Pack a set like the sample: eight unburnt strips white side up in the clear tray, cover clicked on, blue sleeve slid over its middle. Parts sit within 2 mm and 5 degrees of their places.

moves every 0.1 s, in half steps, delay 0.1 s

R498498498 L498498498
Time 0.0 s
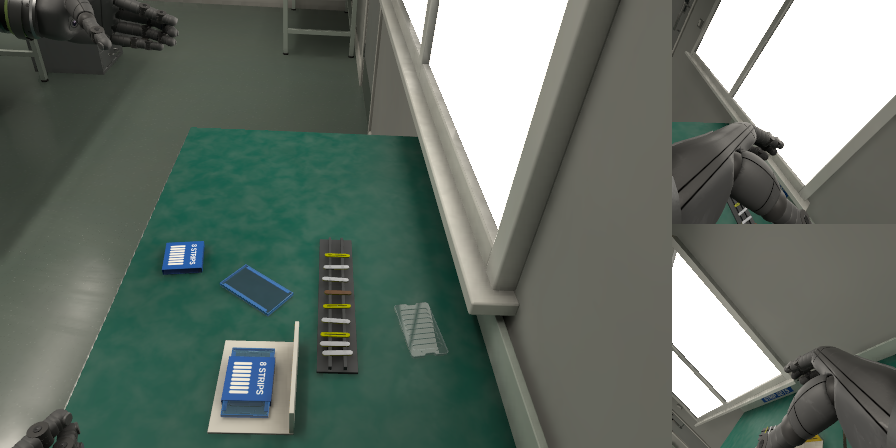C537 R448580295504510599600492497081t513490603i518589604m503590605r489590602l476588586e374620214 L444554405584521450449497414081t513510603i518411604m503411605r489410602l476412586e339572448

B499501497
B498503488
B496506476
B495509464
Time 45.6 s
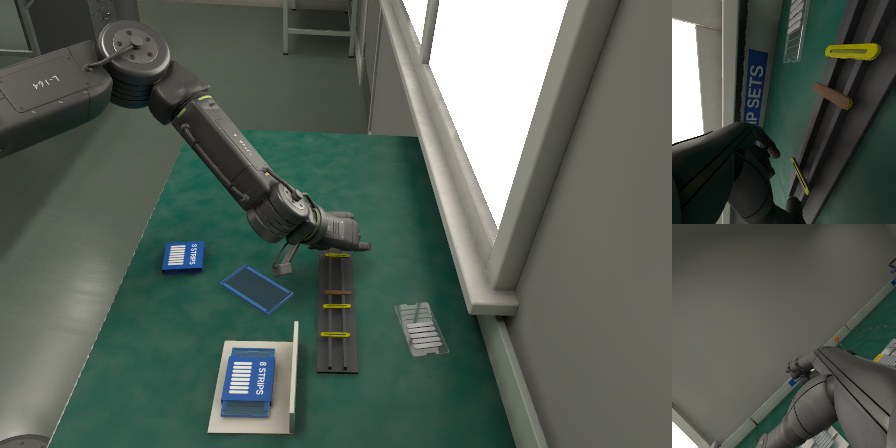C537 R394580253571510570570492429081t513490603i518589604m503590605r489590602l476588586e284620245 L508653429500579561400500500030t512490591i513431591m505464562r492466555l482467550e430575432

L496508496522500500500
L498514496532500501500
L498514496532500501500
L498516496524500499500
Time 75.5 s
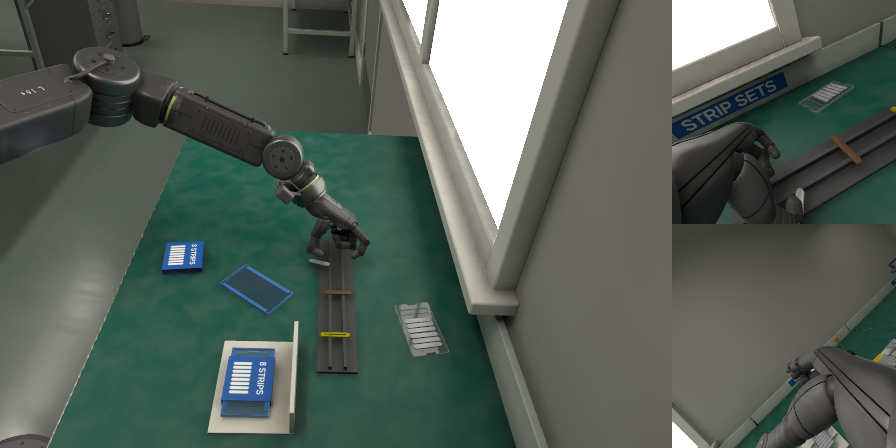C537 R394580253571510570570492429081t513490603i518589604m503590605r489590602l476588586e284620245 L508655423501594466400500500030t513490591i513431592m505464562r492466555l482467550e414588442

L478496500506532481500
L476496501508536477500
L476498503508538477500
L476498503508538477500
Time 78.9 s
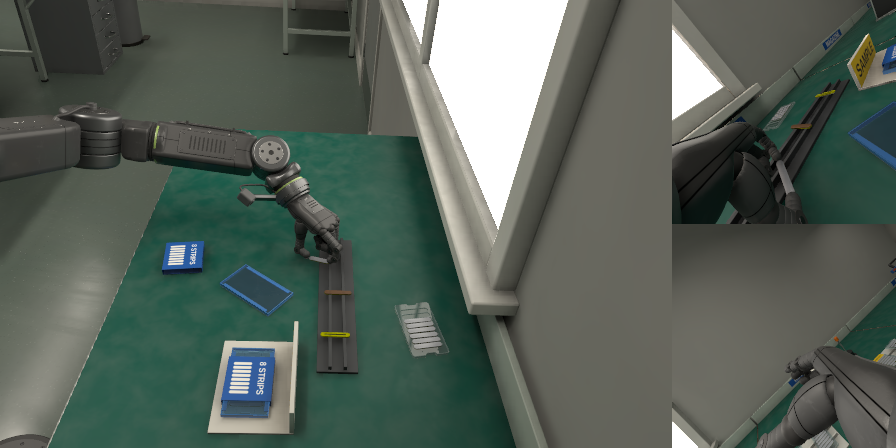C537 R394580253571510570570492429081t513490603i518589604m503590605r489590602l476588586e284620245 L500656424514595473421528555025t514487591i513435591m505464558r492466551l483466547e405609441

L557466454497466514500
L567476449495462515500
L571486446496460517500
L573492446494460517500
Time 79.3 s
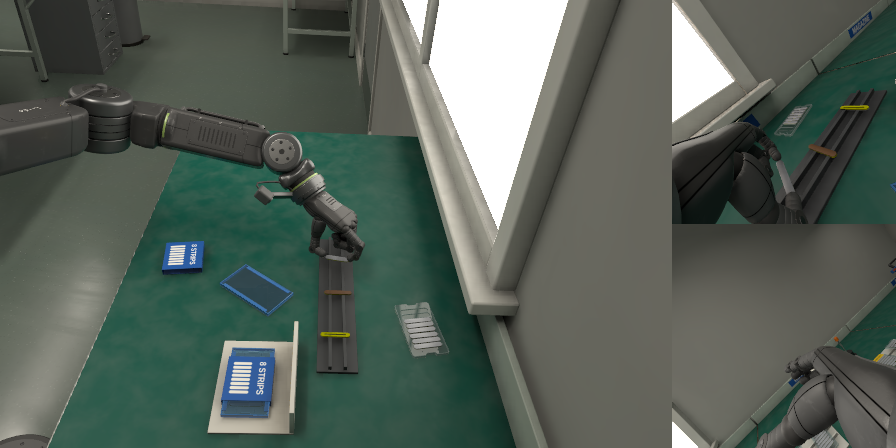C537 R394580253571510570570492429081t513490603i518589604m503590605r489590602l476588586e284620245 L509651417511596474411521540025t514487591i513435591m505464558r492466551l483466547e412600441

L573496446494458517500
L573500446492458515500
L573504446492458515500
L573508446491458513500
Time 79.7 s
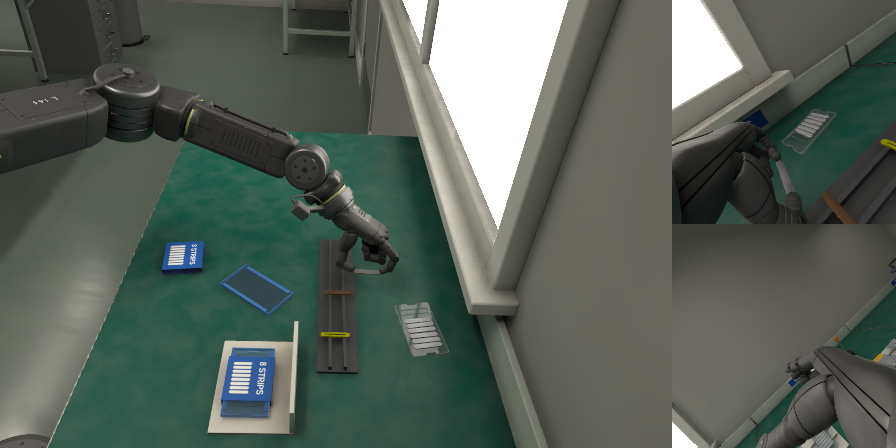C537 R394580253571510570570492429081t513490603i518589604m503590605r489590602l476588586e284620245 L521650408507596473402512517025t514487591i513435591m505464558r492466551l483466547e425591436

L573514446491458513500
L571524448489460513500
L563532453489464511500
L545530469493474507500
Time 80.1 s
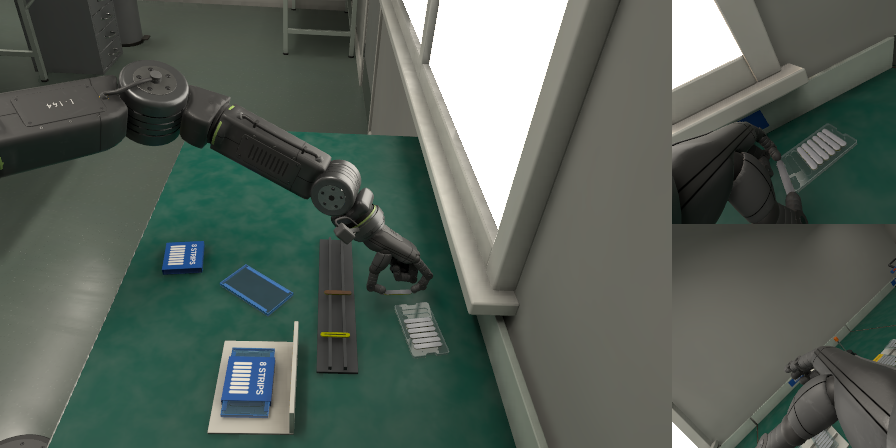C537 R394580253571510570570492429081t513490603i518589604m503590605r489590602l476588586e284620245 L533652399506595469400504494025t514487591i513435591m505464558r492466551l483466547e439586425

L525520485
L508510497
hold
hold
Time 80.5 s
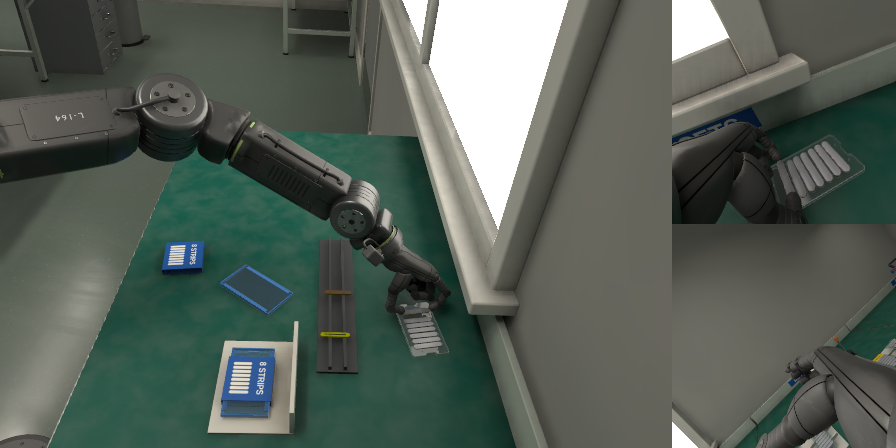C537 R394580253571510570570492429081t513490603i518589604m503590605r489590602l476588586e284620245 L539657395506594466402500482025t514487591i513435591m505464558r492466551l483466547e445587416

hold
L498500500
L498502498
L498504498
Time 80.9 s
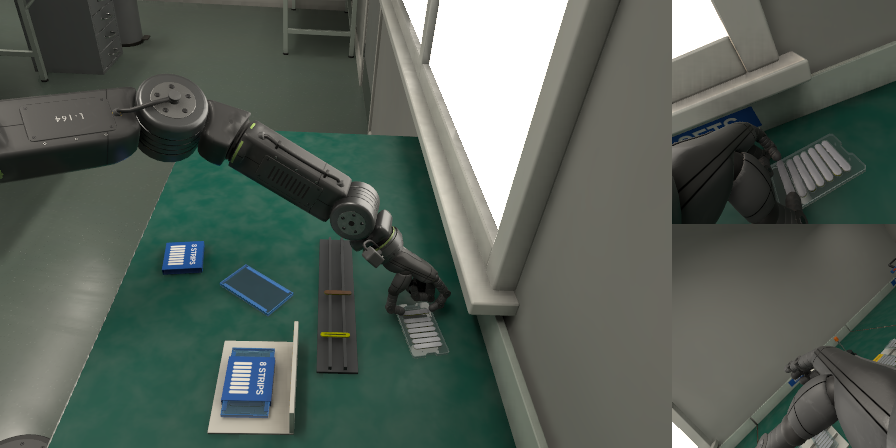C537 R394580253571510570570492429081t513490603i518589604m503590605r489590602l476588586e284620245 L540657395506594466402500482025t514487591i513435591m505464558r492466551l483466547e446587416

L498506500500498500500
hold
Lt499498500i500502500m500500499
Lt500499500i500501500m500500499
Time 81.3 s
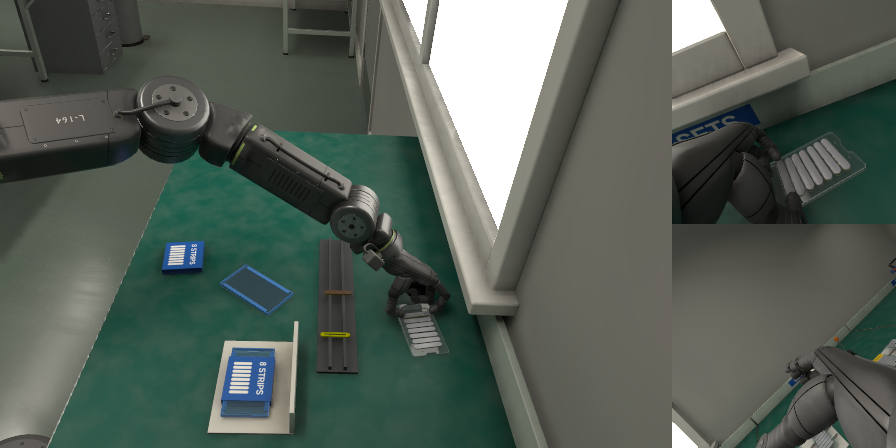C537 R394580253571510570570492429081t513490603i518589604m503590605r489590602l476588586e284620245 L540659395507594466402500482025t514487591i513435591m505464558r492466551l483466547e446587415

Lt500501500i500499500m500500501
Lt499502500i500498500m500500501
Lt500503500i500497500
Li500497500m500500502r500500502l500500501
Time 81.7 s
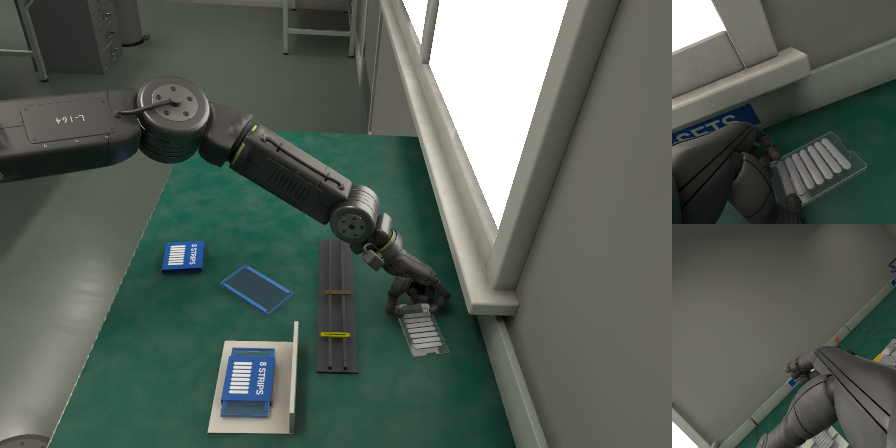C537 R394580253571510570570492429081t513490603i518589604m503590605r489590602l476588586e284620245 L540659395507594466402500481027t513488591i513433591m505464558r492466551l483466547e446587415

Lm500500503l500501502
Lm500500503r499500503l500501502
L496496498t499501500
L494486497500502500500m500500501r500500502l500500501
